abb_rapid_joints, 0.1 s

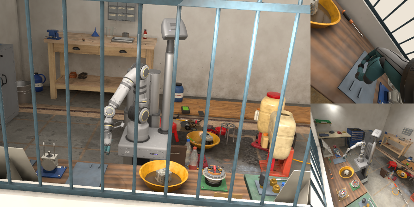R joints 33 -7 2 138 52 26 -78, 387 -111 902, 0 0 -100, 100 8 0, 4, tips 14 26 90, 15 49 92, 5 37 53. Torso joints 484. Base. Camera 1966 224 1796, -93 -6 -35, -9 99 5
MoveAbsJ [33.2,-6.8,2.5,138.1,52.1,26.3,-78.1], vmax, fine, tool0;
g_MoveTo 4.2;
Set_thumb [14.5,26.5,89.9];
Set_index [15.2,49.2,91.6];
Set_middle [5.4,37.4,52.9];
Set_torso [484.0];
Set_base [0.0,0.0,0.0];

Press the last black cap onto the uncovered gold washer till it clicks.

MoveAbsJ [31.6,-9.4,6.7,136.6,46.3,26.7,-67.2], vmax, fine, tool0;
g_MoveTo 0.0;
Set_thumb [14.8,31.5,87.8];
Set_index [16.1,43.9,89.3];
Set_middle [5.4,37.5,52.9];
Set_base [0.2,0.2,0.0];
